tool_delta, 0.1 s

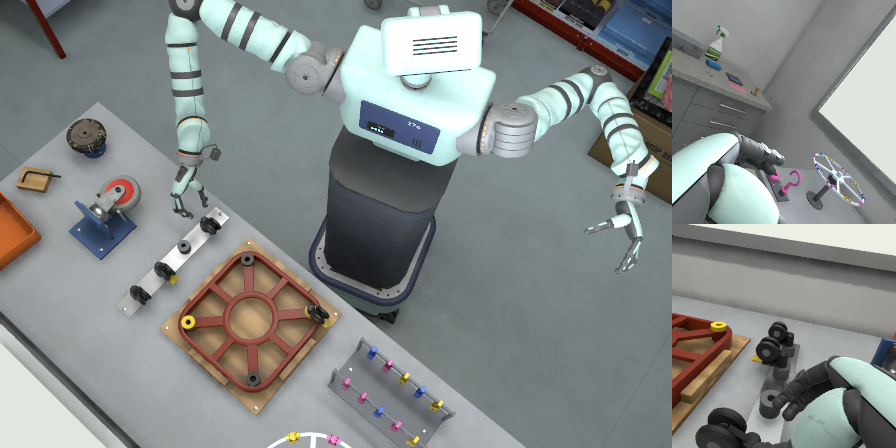R -288 1375 627, 38 81 -45, -76 -1 -65, 31, tips 13 18 104, 18 61 105, 3 61 105. L 601 1127 439, -79 19 -58, -61 -12 79, 81, tips 13 10 103, 18 -89 104, 3 -89 105. Base. Camera 2313, 4 92 40, 100 -4 0

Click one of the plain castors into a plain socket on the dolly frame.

R497498525499500501499t500500500i500501500m499500500 L500500500 B500500500
